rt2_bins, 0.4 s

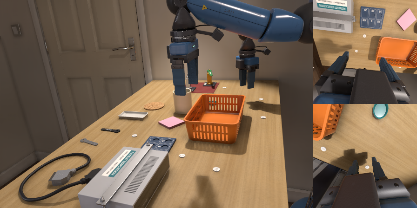R 439 -131 88, 0 0 -100, 72 -70 0, 42. L 529 358 231, 0 0 -100, 0 -100 0, 94. Base. Camera 272 1024 443, 45 -83 -34, -89 -44 -10

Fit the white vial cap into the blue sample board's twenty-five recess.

0 114 115 115 127 127 180 142 128 128 128 128 128 128 0 128 128 128
